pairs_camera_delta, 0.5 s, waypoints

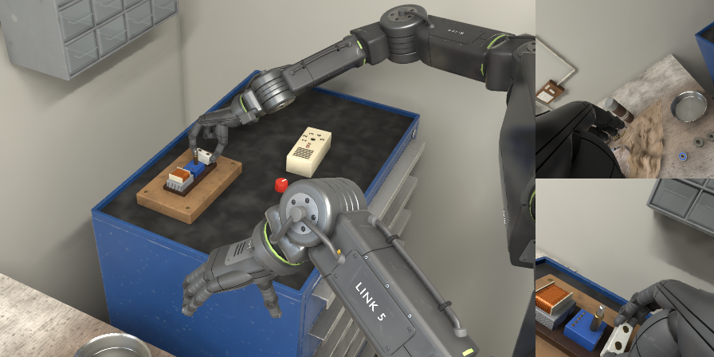R -133 -53 1372, -31 88 37, -88 -41 24, 29, tips 13 17 104, 20 56 105, 5 63 106, -9 36 47, -18 35 43. L -40 152 799, -2 80 60, 98 15 -15, 81, tips 13 10 103, 18 -89 104, 3 -90 105, -11 -90 102, -24 -88 86. Base. Camera 848, 3 -80 -60

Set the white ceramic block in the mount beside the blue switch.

R: position x=+2 y=+3 z=+1 rotation rx=+8.4 ry=+3.0 rz=-3.6 grip=-14 thumb thumb_x=-2 thumb_y=+13 thumb_z=-3 index index_x=+0 index_y=-2 index_z=-1 middle middle_x=+0 middle_y=-10 middle_z=-3 ring ring_x=+0 ring_y=-1 ring_z=+0 little little_x=+1 little_y=-1 little_z=+0 | L: position x=+0 y=-1 z=+0 | base forward=+0 left=+0 turn_left=+0.0
